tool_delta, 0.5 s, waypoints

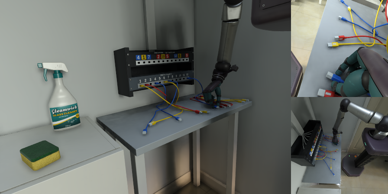R 351 235 787, 9 96 -26, -95 1 -30, 5, tips 15 33 125, 16 62 126, 6 44 74, -10 40 65, -21 39 60. Base. Camera 1031, -2 20 98, 100 8 0

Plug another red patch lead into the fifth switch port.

R500499501501500500495t501519493i503480492m500500495r500500495l501500496 B500500500
